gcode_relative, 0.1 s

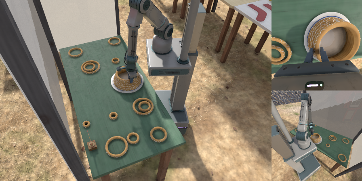R 303 214 95, 5 -12 -99, 33 -93 13, 24. Base. Camera 293 1309 1207, -2 -66 -75, -100 3 0

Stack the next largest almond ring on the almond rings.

G91 G1 X1.0 Y-0.9 Z5.4 A0.0 B0.0 C0.0 S30.7
